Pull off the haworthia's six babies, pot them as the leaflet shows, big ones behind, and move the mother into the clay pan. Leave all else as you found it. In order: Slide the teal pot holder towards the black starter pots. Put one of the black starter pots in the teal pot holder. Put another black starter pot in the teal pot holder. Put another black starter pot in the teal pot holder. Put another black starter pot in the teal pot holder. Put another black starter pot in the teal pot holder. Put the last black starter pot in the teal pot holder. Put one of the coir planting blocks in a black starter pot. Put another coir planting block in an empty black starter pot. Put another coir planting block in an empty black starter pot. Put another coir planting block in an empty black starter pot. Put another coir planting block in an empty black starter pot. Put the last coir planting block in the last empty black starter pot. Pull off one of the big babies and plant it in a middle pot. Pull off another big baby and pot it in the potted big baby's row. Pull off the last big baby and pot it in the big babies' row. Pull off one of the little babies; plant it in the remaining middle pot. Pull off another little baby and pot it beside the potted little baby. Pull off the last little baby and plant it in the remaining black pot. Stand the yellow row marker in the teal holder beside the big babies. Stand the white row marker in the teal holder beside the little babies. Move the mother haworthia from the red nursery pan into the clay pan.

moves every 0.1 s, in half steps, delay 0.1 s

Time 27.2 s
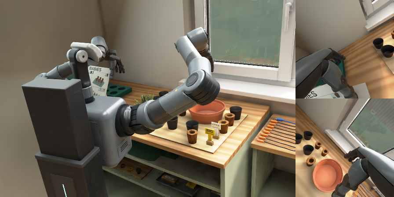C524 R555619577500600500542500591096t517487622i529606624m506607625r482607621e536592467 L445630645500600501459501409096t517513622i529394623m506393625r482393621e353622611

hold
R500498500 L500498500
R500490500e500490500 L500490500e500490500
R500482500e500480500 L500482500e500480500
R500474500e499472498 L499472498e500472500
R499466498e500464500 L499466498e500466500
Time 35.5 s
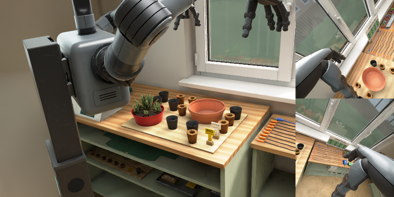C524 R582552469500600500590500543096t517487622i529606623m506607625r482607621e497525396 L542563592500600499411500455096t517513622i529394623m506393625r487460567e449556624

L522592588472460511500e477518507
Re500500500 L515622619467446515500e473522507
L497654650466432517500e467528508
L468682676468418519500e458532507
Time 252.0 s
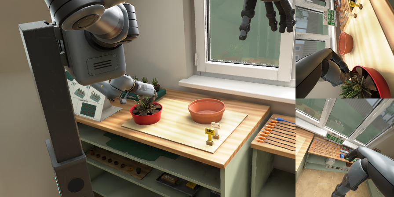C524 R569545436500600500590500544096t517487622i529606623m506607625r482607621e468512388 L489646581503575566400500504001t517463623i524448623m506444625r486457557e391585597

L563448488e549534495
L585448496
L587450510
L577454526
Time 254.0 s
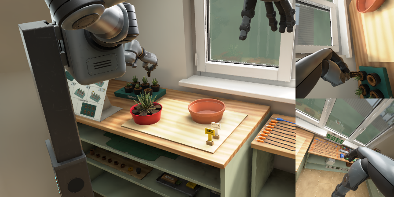C524 R569545436500600500590500544096t517487622i529606623m506607625r482607621e468512388 L491631653485575565401494485000t517463623i524449623m506444625r486457557e389570607

L476574571503490491500
L478572564503494495500
L484560547501496497500
L490544528
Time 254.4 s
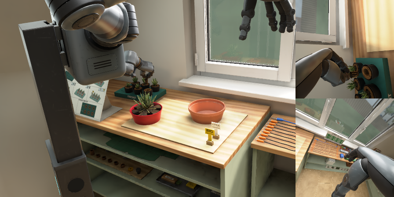C524 R570545436500600500590500544096t517487622i529606623m506607625r482607621e468512388 L486646668485574565402499478000t517463623i524449623m506444625r486457557e390579602

L497524511
L501508502t500489497i500504498m500510495
Lt499492498i500503499m500509496
hold
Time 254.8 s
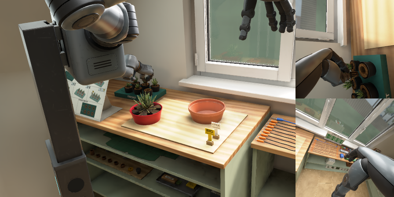C524 R570546436500600500590500544096t517487622i529606623m506607625r482607621e468512388 L485651671485574565402500478000t517464623i524449623m506444625r486457557e393583600

hold
L506510498t500491497
L511524494
L511532494
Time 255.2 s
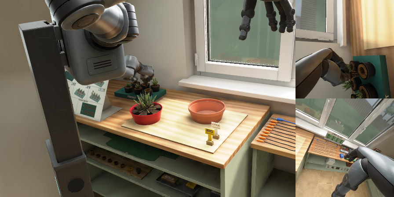C524 R569545436500600500590500544096t517487622i529606623m506607625r482607621e468512388 L486652670485574565402500478001t517464623i524449623m506444625r486457557e393584600

L507534496
L504536499
L500538500
L500530500e512514492
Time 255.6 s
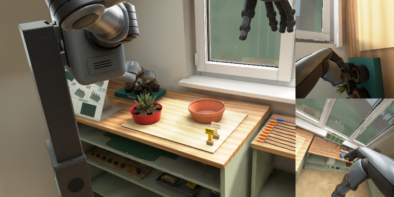C524 R570546435500600500590500544096t517487622i529606623m506607625r482607621e468512388 L487660670485574565402499478001t517464623i524449623m506444625r486457557e397589597

L500520500e509510495
L500512500e505506496
Le502502499
Lt500489497i500503498m500509495
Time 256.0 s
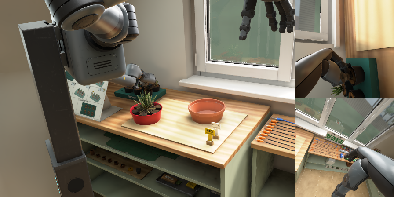C524 R569546435500600500590500544096t517487622i529606623m506607625r482607621e468512388 L487664669485574565402500478001t516464623i524450623m506444625r486457557e399591596

Lt501487496i500504498m500510494
Lt501490497m500508496
Lt500497499i500501500m500503499
L498508501t500501500i500499500m500499500
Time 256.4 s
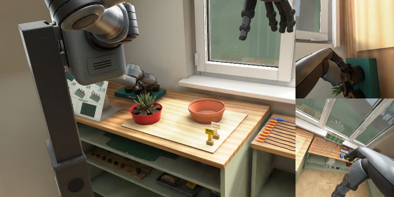C524 R569546435500600500590500544096t517487622i529606623m506607625r482607621e468512388 L487664669485574565402500478000t516464623i524450623m506444625r486457557e399591596

Lt500502500i500498500
Lt500502500i500498500m500498500
Lt500503500i500497500m500497500
L496502501t500506500i501492501m500492500r500501501
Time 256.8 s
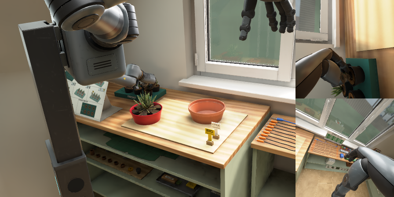C524 R570546435500600500590500544096t517487622i529606623m506607625r482607621e468512388 L488664669485574565402500478004t516466623i524447623m506443625r486457557e399592596

L498488494t500512500i501487501m500485500r500501505
L501470485i501488501m500485500r500503507
L505448475t500504500i501492501m500493500r500502507
L508434466t500499500m500501500r500501505
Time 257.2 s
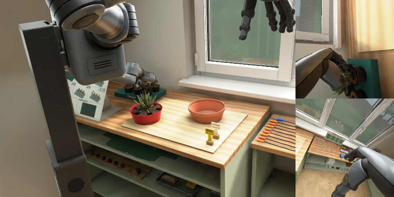C524 R570545436500600500590500544096t517487622i529606623m506607625r482607621e468512388 L488659667485575565402500478028t516477623i525435624m506429624r487459562e397590596

L514432458497496499500r500500503
L518434452494494500500i500499500m500503500
L524432444489492499500r500500501
L528428436487490500500
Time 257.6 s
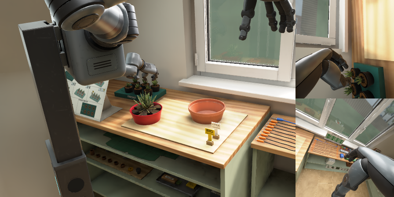C524 R569545436500600500590500544096t517487622i529606623m506607625r482607621e468512388 L492642656484577561403500474026t516475623i525432624m506432625r487460566e392583599

L533430431485490500500e512490517
L537438425483492499500
L542452420481492500500
L544466415481492500500
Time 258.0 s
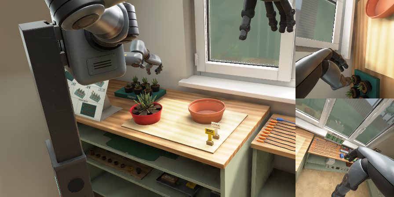C524 R569545435500600500590500544096t517487622i529606623m506607625r482607621e468512388 L499629639481584550405497468026t516475623i525432624m506432625r487460567e396584602

L547476411480492498500
L549482411480490498500
L549486411480488496500
L547490411480488496500
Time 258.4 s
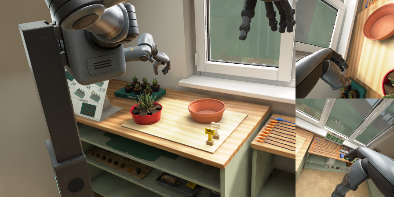C524 R570545436500600500590500544096t517487622i529606623m506607625r482607621e468512388 L508626621479590538407494463026t516475623i525432624m506432625r487460567e405590600

L549494411481486493500
L550498413483482493500e564534471
L547502411485480492500e563532467
L547502411486478490500
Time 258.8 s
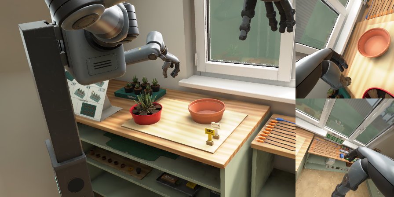C524 R570545436500600500590500544096t517487622i529606623m506607625r482607621e468512388 L519625601481596522412493453026t516475623i525432624m506432625r487460567e419598595

L547502410488476487500
L547502410490476488500
L546502408492476488500
L544504408492476488500
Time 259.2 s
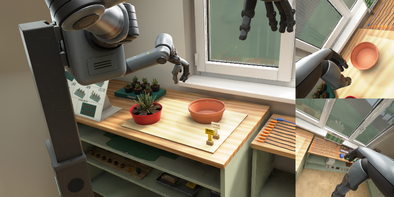C524 R570545436500600500590500544096t517487622i529606623m506607625r482607621e468512388 L531625578487599510423497436026t516475623i525432624m506432625r487460567e436606581

L542504409492478488500
L544504406492480488500e552504446
L542504407494482489500e551500448
L540502408494484489500e548498445
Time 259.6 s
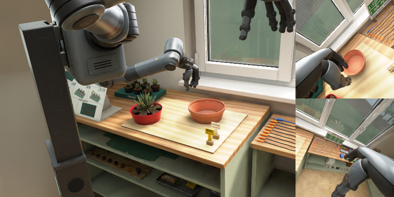C524 R570545436500600500590500544096t517487622i529606623m506607625r482607621e468512388 L540626560494600504433499426026t516475623i525432624m506432625r487460567e444607571

L537504406493488492500
L537504404494494494500
L535508405497498497500e554480472
L531514414e563470499
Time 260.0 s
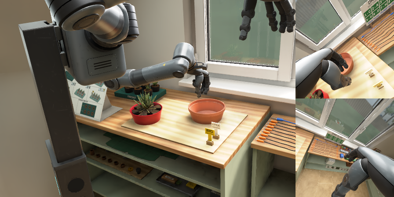C524 R570546435500600500590500544096t517487622i529606623m506607625r482607621e468512388 L549627538500600499439499421026t516475623i525432624m506432625r487460567e455606558

L525518440e550474505
L516522464e533482504
L505514484e514492506
hold
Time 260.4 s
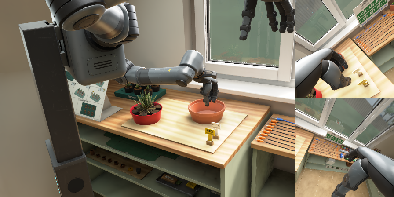C524 R570546435500600500590500544096t517487622i529606623m506607625r482607621e468512388 L554631526500600500439500421026t516475623i525432624m506432625r487460567e466601558

L498500501
hold
hold
R500510500e500510500 L500510500e500510500
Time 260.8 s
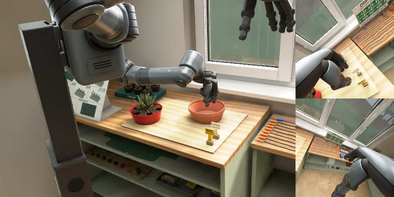C524 R569545435500600500590500544096t517487622i529606623m506607625r482607621e468512388 L553631526500600499439499421026t516475623i525432624m506432625r487460567e466601559

R500526500e500526500 L500526500e500526500
R500540500e500538500 L500540500e500538500
R500550500e498540501 L501550502e499542498
R500548500e498540501 L500548500e497542499
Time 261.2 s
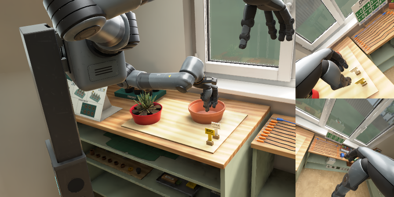C524 R570554435500600500590500544096t517487622i529606623m506607625r482607621e467519388 L553640526500600499439499421026t516475623i525432624m506432625r487460567e466608559

R500544500e500540500 L500542500e500540500
R498540501e500540500 L500540500e500540500
R498532501e502540499 L500532500e502540499
R500516500e504532499 L498516501e504530499
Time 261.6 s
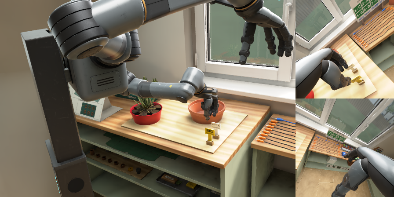C524 R569563435500600500590500544096t517487622i529606623m506607625r482607621e467528388 L553649526500600499439499421026t516475623i525432624m506432625r487460567e466617559

hold
L500500500
hold
hold
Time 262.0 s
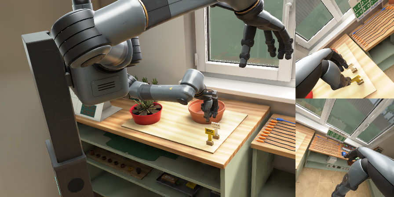C524 R570563435500600500590500544096t517487622i529606623m506607625r482607621e468530388 L553649526500600499439499421026t516475623i525432624m506432625r487460567e466619559

L501514502m500501500e504496511
L501528502502498499500t500496500i500504500m500505500e507494521
L499538504e503498516
L499544504t500496500i500504500m500505500
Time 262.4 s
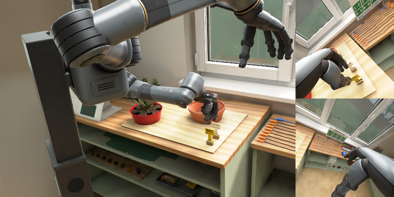C524 R570563435500600500590500544096t517487622i529606623m506607625r482607621e468530388 L554653526500600500439500421022t517473623i525434624m506435625r487460567e467618561

L499546503t500497500i500504500m500505500
R498500501 L500542500t500497500i500504500m500505500
L499534498t500497500i500504500m500505500
L500524500t500496500i500504500m500505500
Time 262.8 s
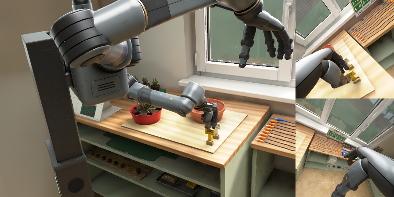C524 R569563435500600500590500544096t517487622i529606623m506607625r482607621e468530388 L553663527500600500439500420012t517469623i525439624m506441625r487460567e466619561

L500512500t500496500i500504500m500505500
Lt500496500i500505500m500505500
Lt500496500i500505500m500504500
L500496500t500496500i500505500
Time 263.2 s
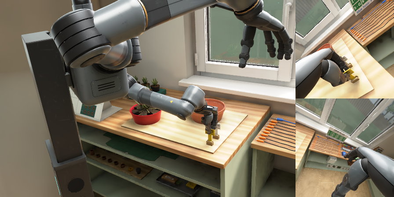C524 R570563436500600500590500544096t517487622i529606623m506607625r482607621e468530388 L554665526500600500439500421003t517465623i524444625m506446625r487460567e465619561

L500480500t500498500i500501500m500502499
L501464502t501494498i500502499m500504498r500500498
L497454505t502489496i500504498m500506497r500500497
L492450515t502488495i500505497m500506496
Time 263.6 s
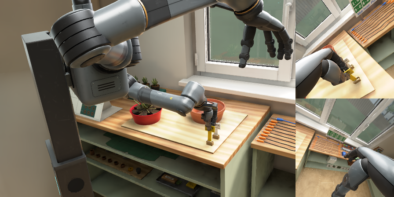C524 R570563435500600500590500544096t517487622i529606623m506607625r482607621e468530388 L553660527500600500439500421000t517463623i524446625m506448625r487460566e465619561

L481464540t501488496i499507498m500507497r500500497e486502536
L469484567503502501500r500500497e470506556
L460494586505504503500i499507498e453508563
L454496594505506503500r500500497e439512559
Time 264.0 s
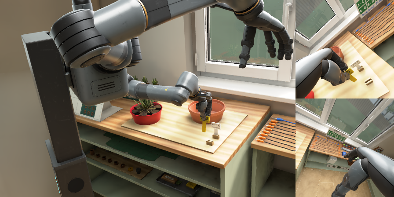C524 R570563435500600500590500544096t517487622i529606623m506607625r482607621e468530388 L548653537500600501438501421000t517462623i524447625m506449625r487460562e462619568

L453498597508512504500
L454500594511516503500
L454502594513522500500r500499498
L454502594515526500500
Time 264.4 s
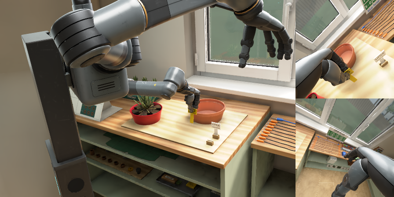C524 R570563435500600500590500544096t517487622i529606623m506607625r482607621e468530388 L538653559499600508431505428000t517463623i524447625m506449625r487460559e447620583

L452500593516528499500e421460582
L452498593516528499500r500499499e419448581
L450496594515524500500e415444569
L450494594513518500500e418440558
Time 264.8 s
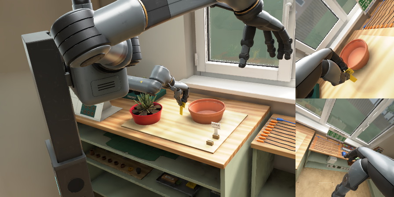C524 R570563436500600500590500544096t517487622i529606623m506607625r482607621e468530388 L528652580502598520417513446000t517463623i524447625m506449625r487458557e430612600

L449492592509508501500e429440546
L449492592507498502500e438442535
L450490594504486505500e449448525
L452488593502478508500e460454519
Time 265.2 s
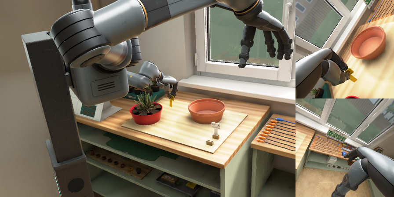C524 R569563436500600500590500544096t517487622i529606623m506607625r482607621e468530388 L516651601502596526415515450000t517463623i524447625m506449625r487458557e413599611

L452488593501474508500e468456517
L452486593499470509500
L449484592497468509500
L449482592497472509500
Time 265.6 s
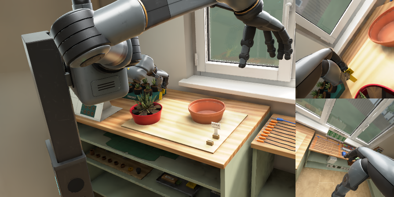C524 R570563435500600500590500544096t517487622i529606623m506607625r482607621e468530388 L504647624489597524429509431000t517463623i524447625m506449625r487458557e404587615

L449482590498476507500e473446513
L447482590500482506500
L447480590502488506500
L446478588503492503500
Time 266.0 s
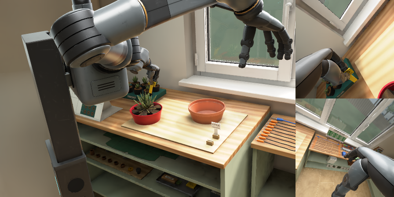C524 R570563436500600500590500544096t517487622i529606623m506607625r482607621e468530388 L493644641482596520438505422000t517463623i524447625m506449625r487458557e399578617

L445478591
L444480589e477422499
L446478588
L448478588
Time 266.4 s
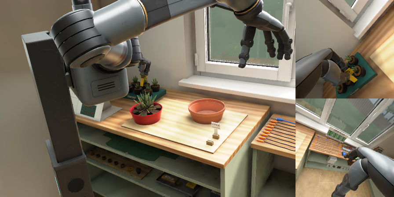C524 R569563436500600500590500544096t517487622i529606623m506607625r482607621e468530388 L481639661481596521440505420000t517463623i524447625m506449625r487458557e393562617

L446480588
L445482591
L447484590
L448486592e502480499
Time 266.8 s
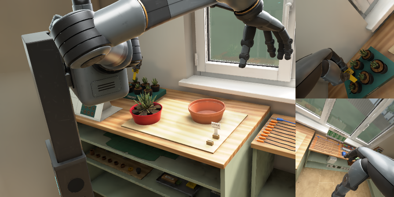C524 R570563435500600500590500544096t517487622i529606623m506607625r482607621e468530388 L469635681481596521440505420000t517463623i524447625m506449625r487458557e390552616

L448490594
L450496594
L456506592
L462516586
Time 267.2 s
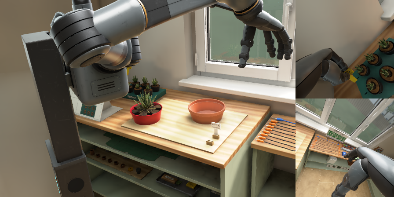C524 R569563435500600500590500544096t517487622i529606623m506607625r482607621e468530388 L458633702480596521440505420000t517463623i524447625m506449625r487458557e392549617

L480532563
L498548539
L514568523503500501500
L522578516
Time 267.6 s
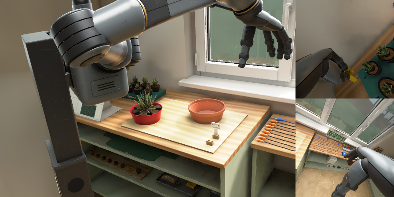C524 R569563436500600500590500544096t517487622i529606623m506607625r482607621e468530388 L455644715480596521440505420000t517463623i524447625m506449625r487458557e398566619

L518570511
L511554507
L505530503
hold
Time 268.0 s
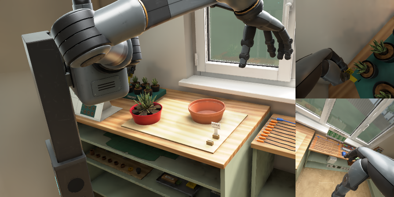C524 R570563436500600500590500544096t517487622i529606623m506607625r482607621e468530388 L457656717480596521440505420000t517463623i524447625m506449625r487458557e404578619

L499500498
hold
hold
hold
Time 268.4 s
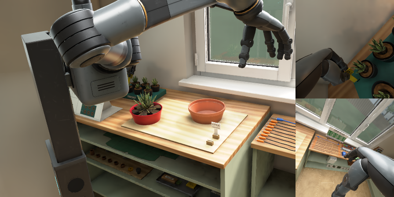C524 R569563435500600500590500544096t517487622i529606623m506607625r482607621e468530388 L457656717480596522440505420000t517463623i524447625m506449625r487458557e404578619

L498502501499504498500t501482493i499508496m500508495r500499499
L494502500499508496500t501480492i499509496m500509495
L490502501499512496500i499510496
L488504502499514496500
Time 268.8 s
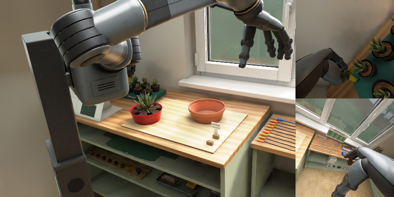C524 R570563436500600500590500544096t517487622i529606623m506607625r482607621e468530388 L457656717482596522436506423000t516462623i524447624m506449624r486457556e403577619

L489504504499512496500
L497506503
L503508503
L504510501
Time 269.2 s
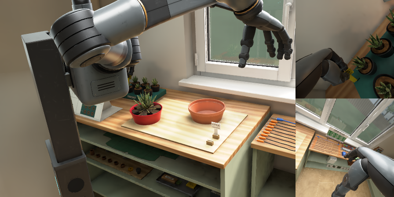C524 R569563436500600500590500544096t517487622i529606623m506607625r482607621e468530388 L455657718486596522431507428000t516462623i524447624m506449624r486457556e403576619

L506508500
L508508499
L508508499
L506506500497500499500
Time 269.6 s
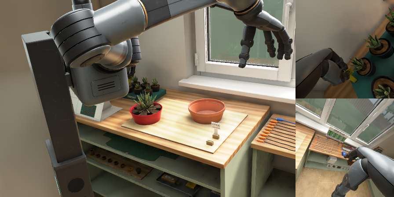C524 R569563436500600500590500544096t517487622i529606623m506607625r482607621e468530388 L457660718486596522432507427000t516462623i524447624m506449624r486457556e405578619

L501504502493500492500
L493502504491500486500
L489502506489500487500
L489502506490500488500
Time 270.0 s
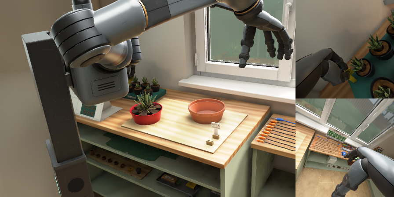C524 R570563436500600500590500544096t517487622i529606623m506607625r482607621e468530388 L456660718492598517432508427000t516462623i524447624m506449624r486457556e407577620

L490502507490500488500
L492500509491500486500e520508502
L492502507492500488500
L492502507493500490500
